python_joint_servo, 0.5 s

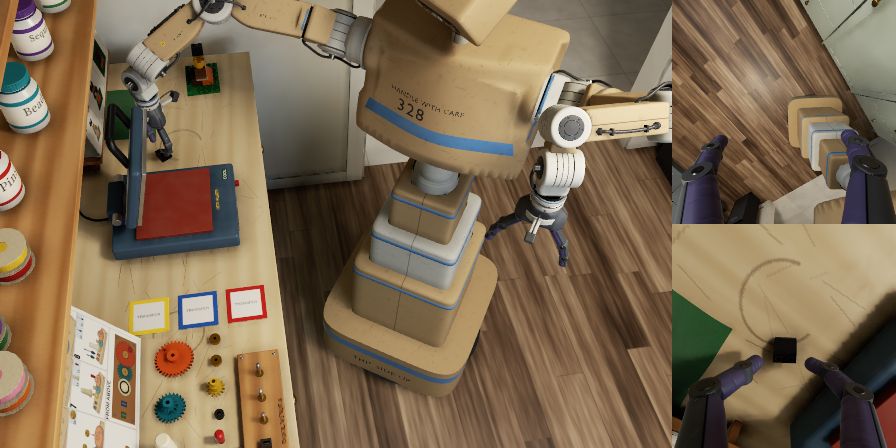R joints -42 113 0 67 -51 32 20, 277 -685 48, 0 0 -100, 38 93 0, 48, tips 0 -32 146, 0 32 147. L joints 143 35 -116 109 -84 40 -114, 351 278 273, 0 0 -100, 0 -100 0, 126, tips 0 75 146, 0 -74 147. Torso joints 479. Base. Camera 1201 250 1356, -55 -25 -80, -43 90 1
right.servo_j([-0.739, 1.972, -0.006, 1.161, -0.893, 0.563, 0.346])
right.gripper.move(0.048)
right.move_thumb(0.000, -0.032, 0.146)
right.move_index(0.000, 0.032, 0.147)
left.servo_j([2.490, 0.614, -2.025, 1.897, -1.461, 0.699, -1.988])
left.gripper.move(0.126)
left.move_thumb(0.000, 0.075, 0.146)
left.move_index(0.000, -0.074, 0.147)
torso.move(0.479)
base.move(0.000, 0.000, 0.000)

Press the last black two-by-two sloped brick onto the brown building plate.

right.servo_j([-0.827, 1.966, 0.034, 1.147, -0.841, 0.560, 0.380])
right.gripper.move(0.038)
right.move_thumb(0.000, -0.027, 0.146)
right.move_index(0.000, 0.027, 0.147)
